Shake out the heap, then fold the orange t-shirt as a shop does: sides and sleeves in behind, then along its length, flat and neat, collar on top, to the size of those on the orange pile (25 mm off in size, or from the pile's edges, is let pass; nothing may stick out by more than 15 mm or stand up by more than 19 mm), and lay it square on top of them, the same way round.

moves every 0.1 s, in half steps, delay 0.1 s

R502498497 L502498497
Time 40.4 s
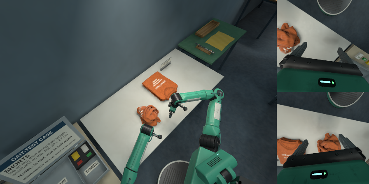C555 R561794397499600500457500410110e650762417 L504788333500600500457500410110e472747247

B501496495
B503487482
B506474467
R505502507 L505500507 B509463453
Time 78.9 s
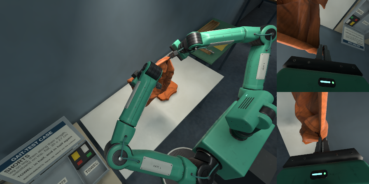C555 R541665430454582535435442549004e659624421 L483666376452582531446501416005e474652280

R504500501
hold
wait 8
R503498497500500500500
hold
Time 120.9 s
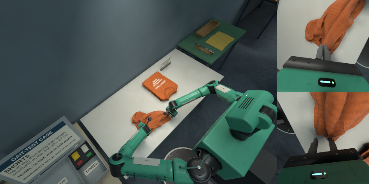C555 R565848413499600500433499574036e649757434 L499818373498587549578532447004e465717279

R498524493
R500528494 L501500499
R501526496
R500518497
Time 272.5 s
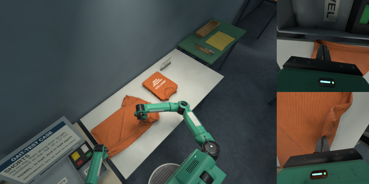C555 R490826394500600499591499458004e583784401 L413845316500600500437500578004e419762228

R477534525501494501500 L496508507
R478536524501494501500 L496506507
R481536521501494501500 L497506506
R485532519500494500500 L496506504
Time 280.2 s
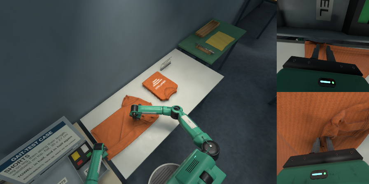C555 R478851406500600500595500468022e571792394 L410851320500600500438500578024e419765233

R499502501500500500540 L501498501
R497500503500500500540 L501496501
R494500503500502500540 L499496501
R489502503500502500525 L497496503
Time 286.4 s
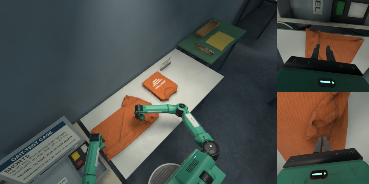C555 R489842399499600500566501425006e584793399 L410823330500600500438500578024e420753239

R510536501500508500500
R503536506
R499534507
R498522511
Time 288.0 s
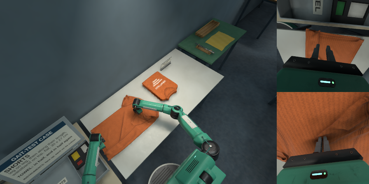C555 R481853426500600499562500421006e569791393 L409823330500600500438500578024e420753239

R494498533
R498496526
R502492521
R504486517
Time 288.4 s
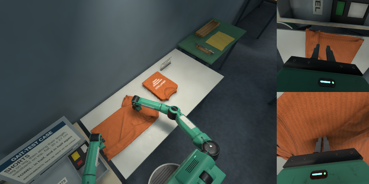C555 R480853433499600499562500421006e564789392 L409823330500600500438500578024e420753239

R503480514
R505474513
R505470510
R505468510500502500500
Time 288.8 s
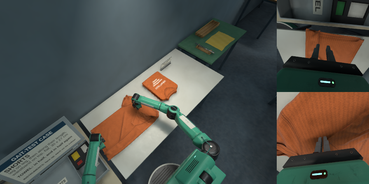C555 R480848436499600500562500422006e563786392 L409823330500600500438500578024e420753239

R506468508
R506468505
R506468505
R504472504
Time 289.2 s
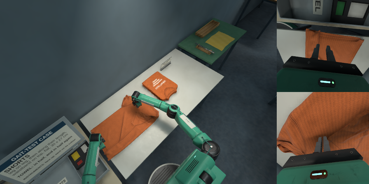C555 R480842438499600500561500421006e563783393 L409823330500600500438500578024e420753239

R504476501
R506480500
R506484500
R504488501
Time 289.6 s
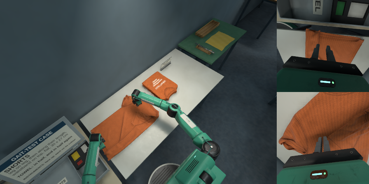C555 R481837439499600500561500421006e564781394 L409823330500600500438500578024e420753239

R503492500
R503494497
hold
hold
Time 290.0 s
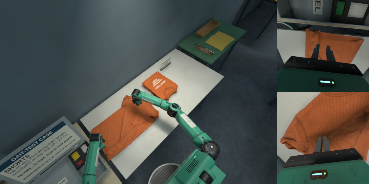C555 R481836439499600500561500421006e564781394 L409823330500600500438500578024e420753239

hold
hold
hold
R501498499
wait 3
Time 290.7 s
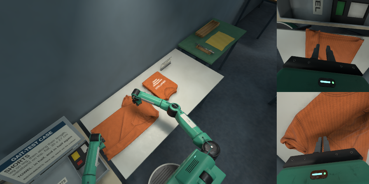C555 R481836439499600500561500421006e563780394 L409823330500600500438500578024e420753239

R504498498500498500525
R506498497500496500500
R510496495500494500500
R513494495500492500500
R515494495500490500500
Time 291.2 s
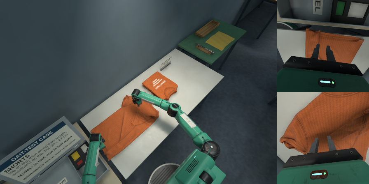C555 R482835439500600500564500423031e565781395 L409823330500600500438500578024e420753239

R517494494500486500500
R518492492500482500500
R521492492500482500500
R522492491500480500500
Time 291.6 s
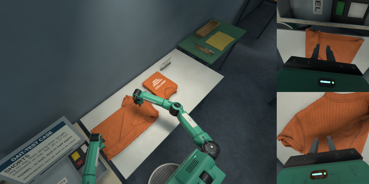C555 R485834438500600500573500431031e571781397 L409823330500600500438500578024e420753239

R524492489500476500500
R525492488500474500500
R528494488500474500500
R529494489497472500500
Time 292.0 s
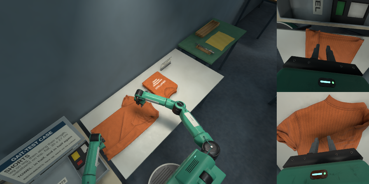C555 R490833436500600501584500446031e578782400 L409823330500600500438500578024e420753239

R529494489497470500500
R529494486500470500500
R531496485500468500500
R531496485499466499500
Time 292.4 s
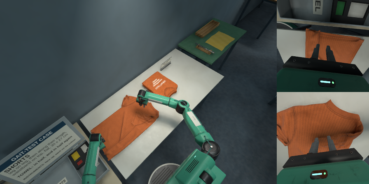C555 R496832433500600500594500467031e586782402 L409823330500600500438500578024e420753239

R529496483499466499500
R528496482500466500500
R528496482500464500500
R528496482500464500500
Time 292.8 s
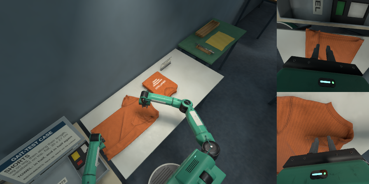C555 R502832430500600500600500493031e593782404 L409823330500600500438500578024e420753239

R526498481499464501500
R526500478499464501500
R526500478499464499500
R529502475499462499500
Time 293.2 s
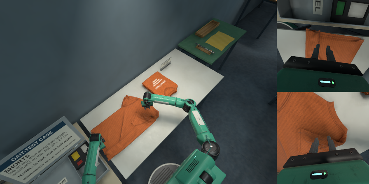C555 R508832425500600501598500521031e600782405 L409823330500600500438500578024e420753239

R527504473500462500500
R527508473500464500500
R529508475499464499500
R526510475497464500500
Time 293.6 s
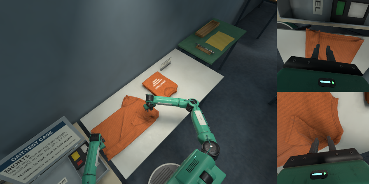C555 R514834420500600501588499548031e607783405 L409823330500600500438500578024e420753239

R525512476499466501500
R522514479500468500500
R519514482500468500500
R514514485500468500500
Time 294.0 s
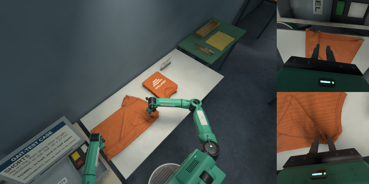C555 R519837415500600501572500570031e613784405 L410823330500600500438500578024e420753239

R509514490499470499500
R507514493499476499500
R505516494500482500500
R504518496500490500500
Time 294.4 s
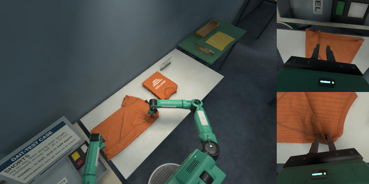C555 R520841413501600500556499583031e614785405 L409823330500600500438500578024e420753239

R503522497500496500500
R501526499
R500526497
R500522497
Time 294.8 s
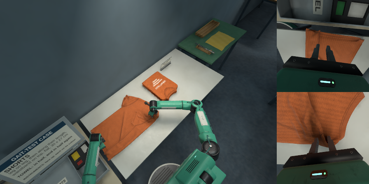C555 R521846413501600500553499585031e614787404 L409823330500600500438500578024e420753239

R501522499
R501518499
R500514497
R500508497
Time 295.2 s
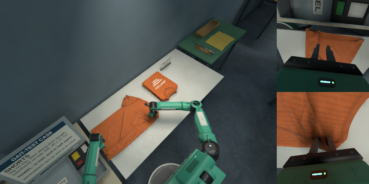C555 R521851413501600500553499585031e613789404 L409823330500600500438500578024e420753239

R501504499
hold
hold
hold
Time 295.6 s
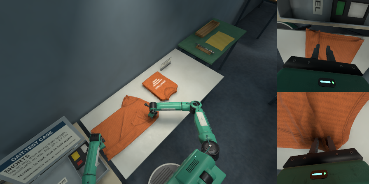C555 R520852413501600500553499585031e613789404 L409823330500600500438500578024e420753239

R501500499500500500469
hold
R501502499
hold
hold
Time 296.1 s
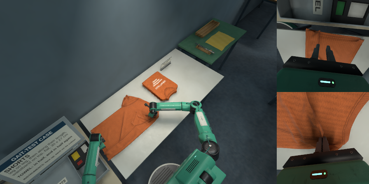C555 R520853413501600500553500585003e613790404 L409823330500600500438500578024e420753239

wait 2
R504498498
R507498501
R512496505
R514496508
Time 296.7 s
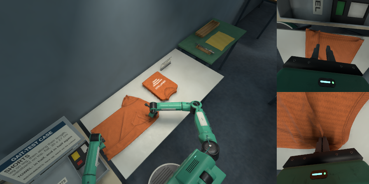C555 R522853414501600500553500585003e614789404 L409823330500600500438500578024e420753239

R517496511
R519498512
R516500509
R514502508
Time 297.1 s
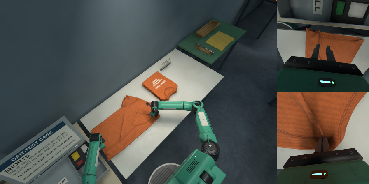C555 R525853416501600500553500585003e617789404 L410823330500600500438500578024e420753239

R513502507
R510500504
hold
hold
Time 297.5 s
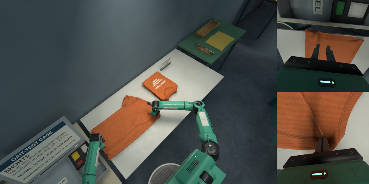C555 R527853417500600500553500585003e619789404 L409823330500600500438500578024e420753239

hold
hold
hold
R501500499500500500523
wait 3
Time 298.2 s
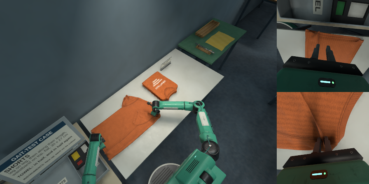C555 R527853417501600500553500585026e619789403 L409823330500600500438500578024e420753239

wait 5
R503498500
R504498501
R506498503
R504498504
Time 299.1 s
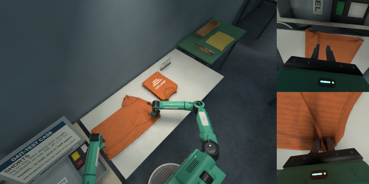C555 R527853418501600500553500585026e620789403 L409823330500600500438500578024e420753239

R509496508
R515496514
R516492515
R513488515
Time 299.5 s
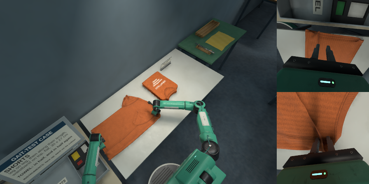C555 R530853420501600500553500585026e621788403 L409823330500600500438500578024e420753239

R506472514
R501456514
R495444514
R491440516500502500519
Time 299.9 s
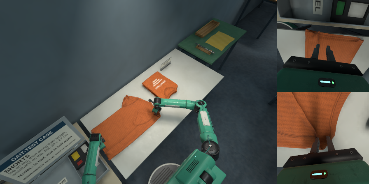C555 R530846424500600500553500585026e622785404 L410823330500600500438500578024e420753239

R488446513501510501500
R485454513502520504500
R479460511503528506500
R473464508503534506500
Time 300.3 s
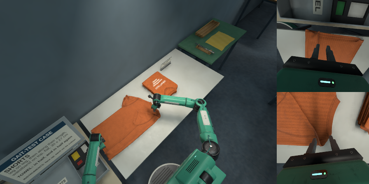C555 R527835427498600501562500579045e619781405 L409823330500600500438500578024e420753239

R469466507503534506500
R465468506503532506500e468488503
R462470503503532506500
R460472502503530506500
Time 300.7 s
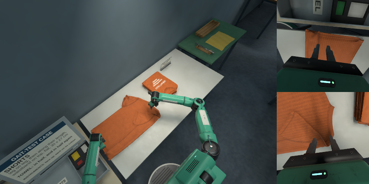C555 R520828429495600504580502560045e613779406 L409823330500600500438500578024e420753239

R460476499503528506500
R457476499503528506500
R460480499503524503500
R462484497503522503500
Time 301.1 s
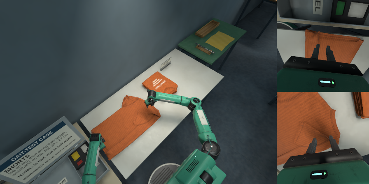C555 R510823429492599507591505541045e605778406 L409823330500600500438500578024e420753239

R465486497502520504500
R469488496502518504500
R473490497503514503500
R479492497503510503500
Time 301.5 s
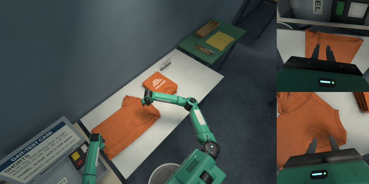C555 R503820429491599509596506527045e598777405 L409823330500600500438500578024e420753239

R484494496501508501500
R491496498501506501500
R497496500
hold
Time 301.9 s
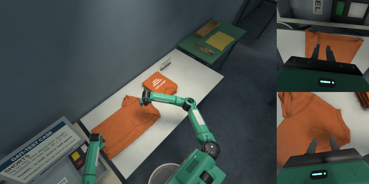C555 R499819429491599511597507522045e596777405 L409823330500600500438500578024e420753239

hold
hold
B502499500
B510497500
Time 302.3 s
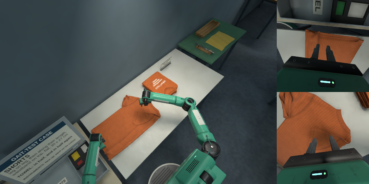C555 R499819429490599511597507522045e596777405 L409823330500600500438500578024e420753240

B521494500
B531491500
B539488501
B544487501
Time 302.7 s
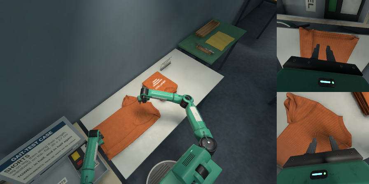C555 R493820441491599511597507522045e589777417 L403824343500600500437500578024e414753252

B545487500
B542488500
B537489501
B530491500
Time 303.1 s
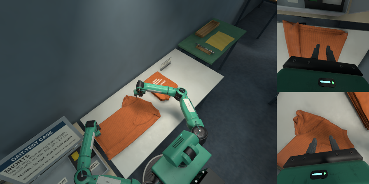C555 R484819459490599511597507523045e581777435 L395823360500600500437500578024e406753268

B519494500
B508497500
hold
hold
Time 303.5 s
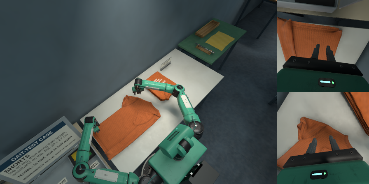C555 R482819463490599511597507523045e579777440 L393823364500600500437500578024e404753273

hold
hold
hold
hold
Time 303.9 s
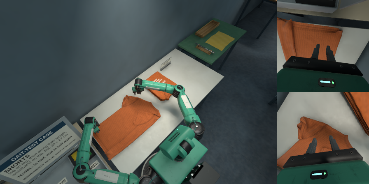C555 R482820463490599511597507522045e579777439 L392823365500600500437500578024e404753273

hold
hold
hold
R501500499500498500525 L501498499500500500512
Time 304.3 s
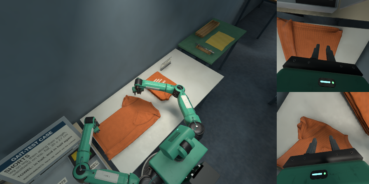C555 R482819463490599511597507523045e579777439 L393823364500600500437500578024e404753273

L501498499
R501498499500496500500 L500500500
R499498499501494499500
R496500499501492499500 L500500500499500501500
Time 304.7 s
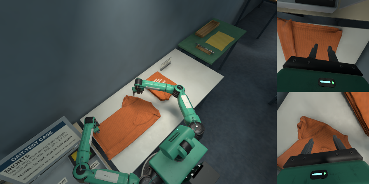C555 R482819463491599511596506526070e579777439 L392823365500600500437500578036e404753274

R496500499500488497500 L499500501
R497502500500486497500 L497500503
R497502500503486497500 L499502501
R496502499503484497500 L499502501499500501500
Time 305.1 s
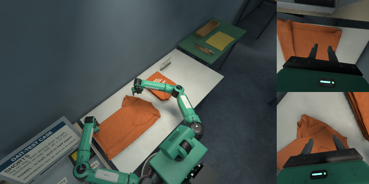C555 R481820463492599511594504535070e577777439 L392824365500600499437500578036e404753275

R494502497501482496500 L497502503
R493502499501480496500 L496504504499500501500
R492502500501478496500 L494504503
R492504500501476496500 L494504503499500504500
